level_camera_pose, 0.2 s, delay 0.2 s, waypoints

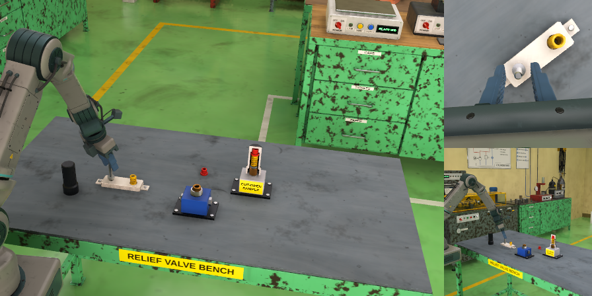R -301 881 1372, 24 94 25, 73 -1 -68, 32. Camera 955, 2 51 86, 100 -5 0
R425720593524594525573499432032

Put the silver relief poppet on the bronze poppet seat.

R425723593523594525573500432032
